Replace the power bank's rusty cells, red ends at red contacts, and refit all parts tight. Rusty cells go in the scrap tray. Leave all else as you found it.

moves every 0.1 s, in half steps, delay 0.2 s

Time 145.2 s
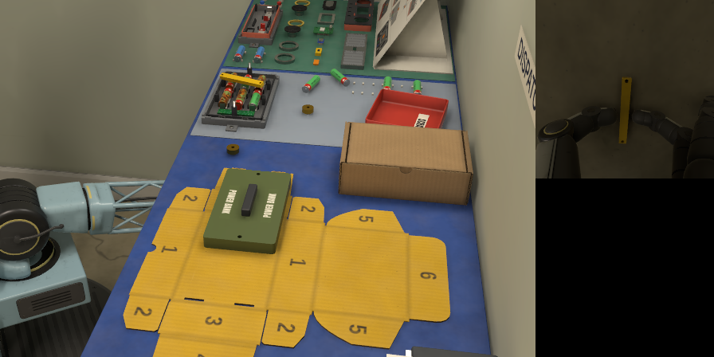C534 R556903649500600500570500571018t500478658i530623658m500519660r470625657e475761609

Rt500503500m500495500
Rt500504500m500495500
Rm500495500
Rt500500499i500501499m500498499r500499501
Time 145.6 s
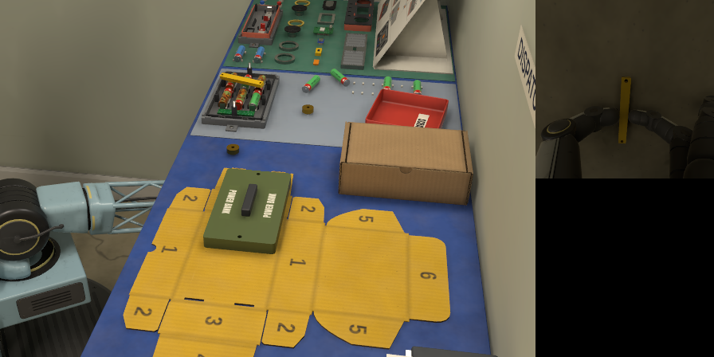C534 R556903649500600500570500571010t500480658i530623658m500514660r470625657e475761609

Rt500501498i500498502m500496497r500495505
Ri500494505r500493506
Rt500503499i500492506m500495498r500492506
Ri500492506r500492506
Ri500493505m500496499r500493505
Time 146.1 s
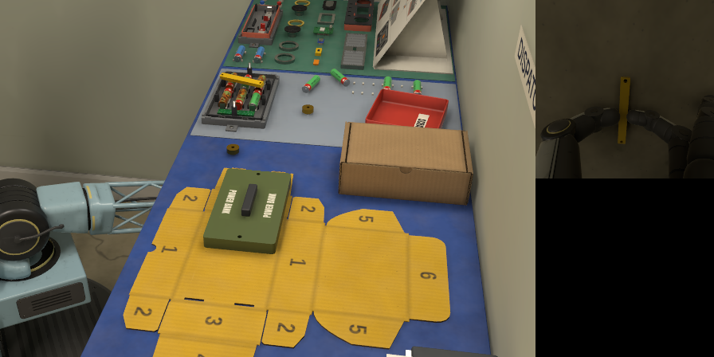C534 R557903649500600500570500571009t500481657i530620661m500513659r470620661e475761609

hold
hold
R494500494
R494492494
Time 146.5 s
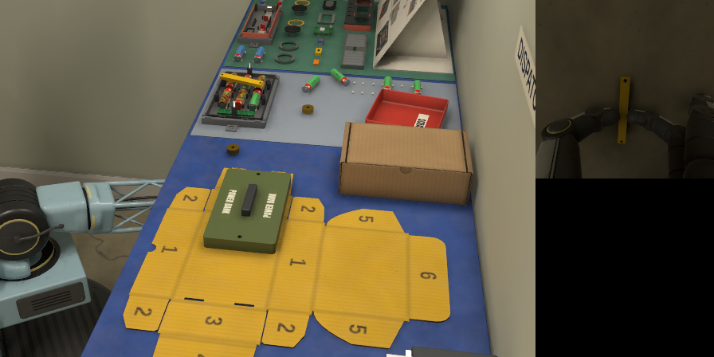C534 R557903650502600502570498571008t500481657i530613666m500513660r470613667e476760609

R494484496t500503499i500498501m500495498r500499501
R496482498
R500480500
R502480500
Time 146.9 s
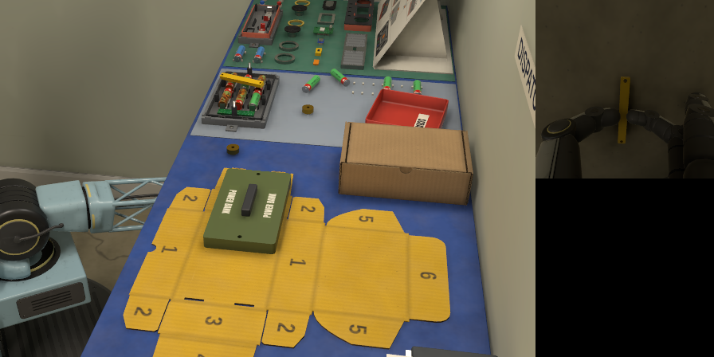C534 R556901649501600501570499571008t500481658i530607671m500512660r470608670e476756609

R500486500
hold
hold
hold
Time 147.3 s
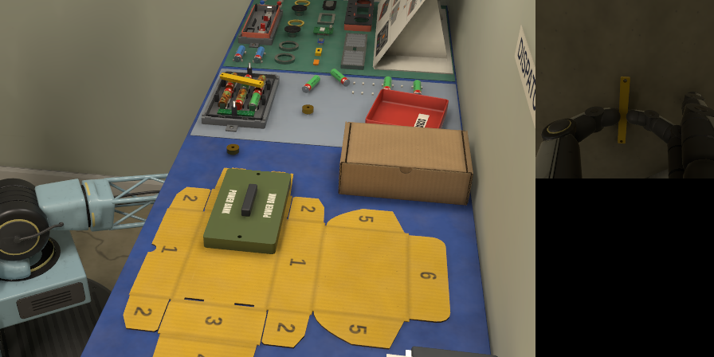C534 R556897649500600500570500571008t500481658i530605672m500512660r470611668e476754609

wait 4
R500488500
R500478500
R502472500
R500478500
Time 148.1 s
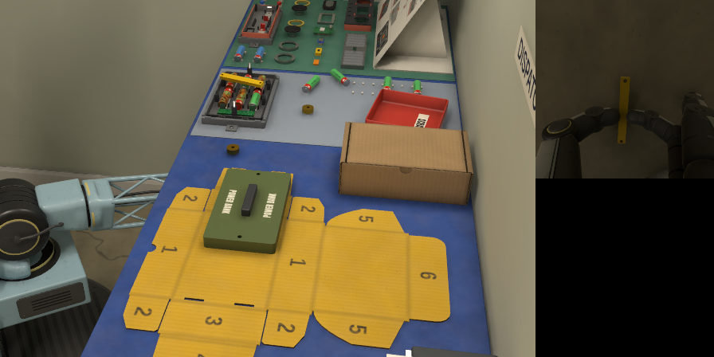C534 R556896649500600500570500571008t500481658i530605672m500512660r470611668e477752609

R500486500
hold
hold
B499500500
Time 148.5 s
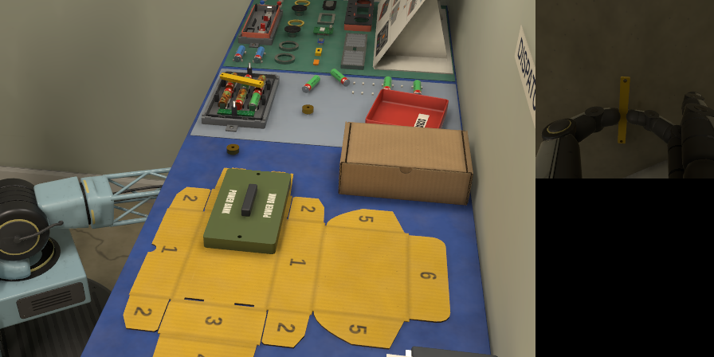C534 R556892649500600500570500571008t500481658i530605672m500512660r470611668e477748609

B491500500
B476500500
B460500500
B449500499
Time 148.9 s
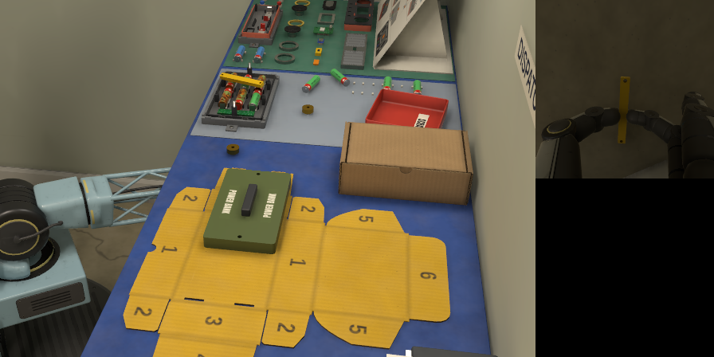C534 R554893648500600500570500571008t500481658i530605672m500512660r470611668e474749607

B444500499
B446500499
B456500500
B471500500
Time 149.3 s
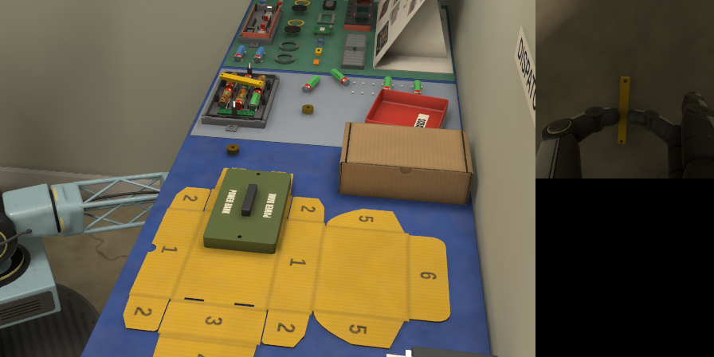C534 R536893639500600500570500571008t500481658i530605672m500512660r470611668e455748598

hold
hold
hold
hold
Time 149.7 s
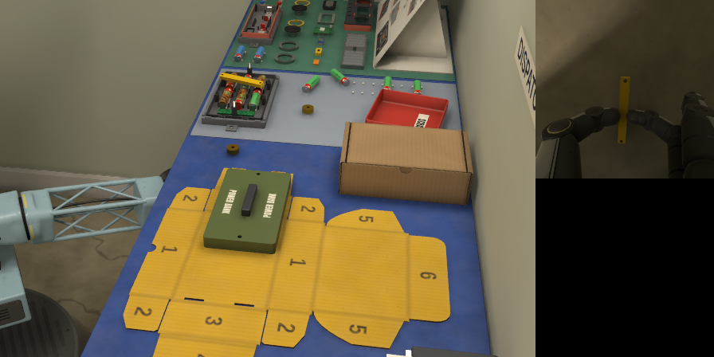C534 R527892635500600500570500571008t500481658i530605672m500512660r470611668e448748595

hold
R487498517
R470498537
R451496564
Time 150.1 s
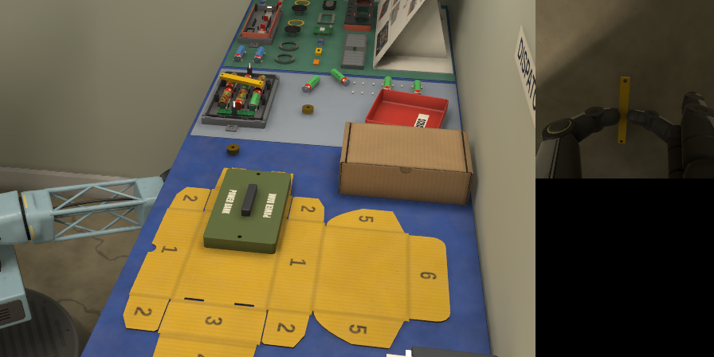C534 R527893636500600500570500571008t500481658i530605672m500512660r470611668e448748596

R439496579
R430496587
R426494591
R426494593
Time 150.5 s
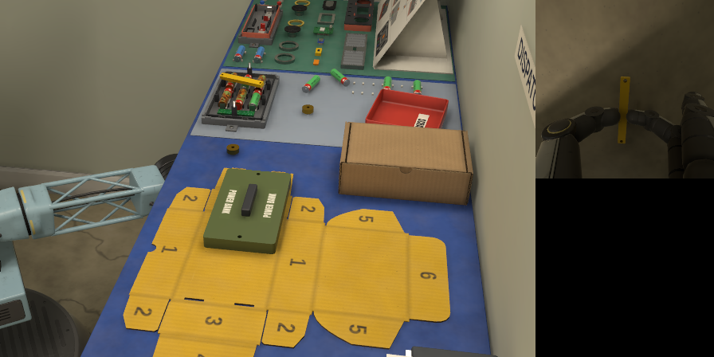C534 R515892650500600500570500571008t500481658i530605672m500512660r470611668e444743606

R426496593
R426496593
R424494591
R416492582
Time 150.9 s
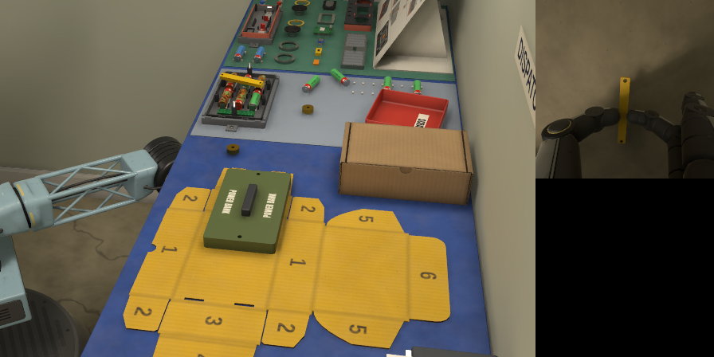C534 R501891669500600500570500571008t500481658i530605672m500512660r470611668e436739618

R407490566500498502500
R396486539502494502500
R390482509502492500500
R391480475500490500500
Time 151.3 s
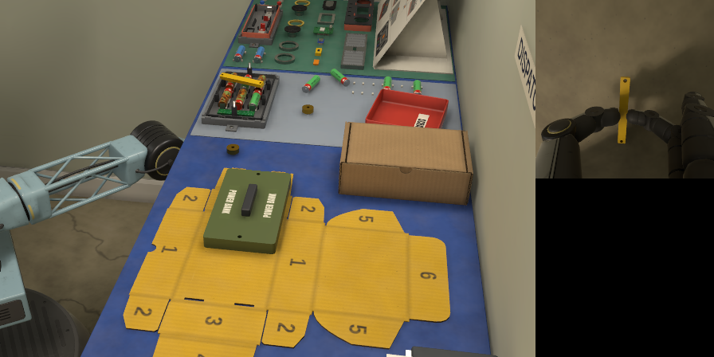C534 R483889682500600500569500572008t500481658i530605672m500512660r470611668e428732629

R394478455500488500500
R401474440498488502500
R405464438498486502500
R415448440498484502500
